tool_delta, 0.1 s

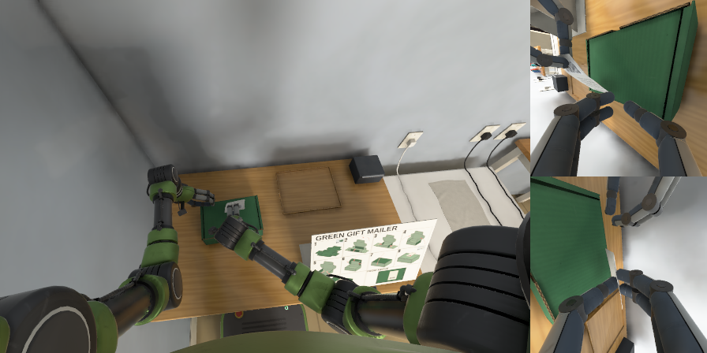R -113 847 355, -12 56 82, -9 -83 55, 0, tips 0 -8 145, 12 5 146, -12 7 146. L -219 881 402, 69 72 5, -72 69 -5, 13, tips 0 16 145, 12 -14 146, -12 -14 146. Base. Camera 1023, 0 86 51, 100 0 0

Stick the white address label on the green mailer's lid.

R503497502500501500501t500504499i500494497m500496498 L500500500500500500501t500500500i500500500m500500500 B500500500
